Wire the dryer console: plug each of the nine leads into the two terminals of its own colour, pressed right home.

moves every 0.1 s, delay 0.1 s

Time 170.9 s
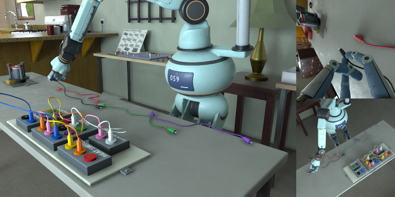C517 R377569582442572537541566436015t500528603i509503644m491503644e465454552

R505469475481503502500
R506473469481503501500
R507480465482502499500
R508485461481502498500
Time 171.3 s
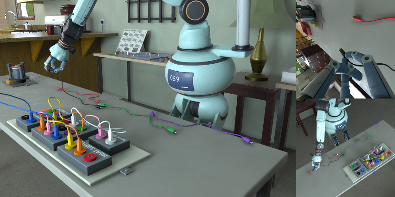C517 R380557568442579518537546419015t500528603i509503644m491503644e472441550

R507490460482502498500
R508493459482503497500
R508495460482503496500
R508495459483502495500
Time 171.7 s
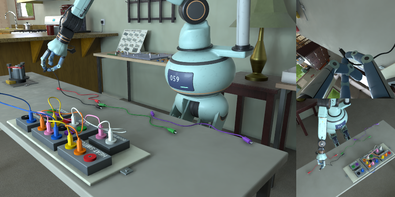C517 R383553550445583498534521408015t500528603i509503644m491503644e475436547

R508495459483502494500
R508495458483502493500
R508494458484502493500
R508494458484502492500
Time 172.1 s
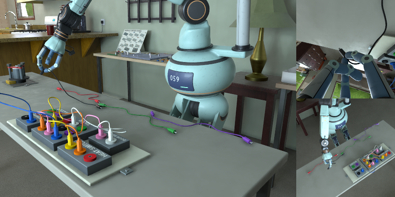C517 R387551531453586479531494405015t500528603i509503644m491503644e477435544

R508495458484502491500
R508495457484502491500
R507495456485502490500
R507495456486502489500
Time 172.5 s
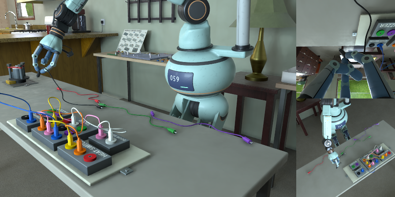C517 R391549511463584461525469408015t500528603i509503644m491503644e477436540

R508495456487501488500
R508497455487501487500
R506501454488501486500
R504507455489501485500
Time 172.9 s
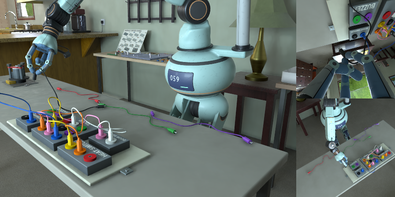C517 R394548491479581446515448416015t500528603i509503644m491503644e474441535

R502516457491501485500
R499524461492501485500
R496531467493501487500
R494536474495501490500
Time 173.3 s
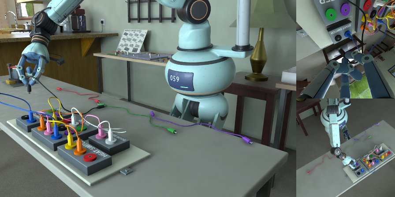C517 R395557474496578437501437422015t500528603i509503644m491503644e467459529

R494533481497500495500
R495527487498500498500
R497514494
hold
